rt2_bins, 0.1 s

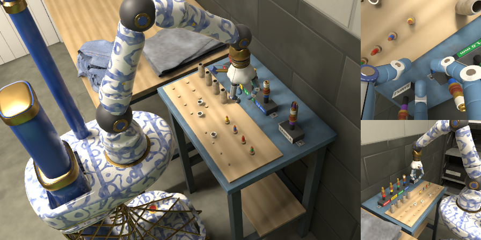R 488 -41 125, 1 0 -100, 92 38 1, 30, tips 0 -23 146, 20 11 147, -20 11 147. Base. Camera 1 -877 1101, 19 65 -74, 89 -43 -14

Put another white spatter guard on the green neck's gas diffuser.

0 112 126 119 128 128 115 202 128 128 128 128 128 128 128 128 128 128 128 128
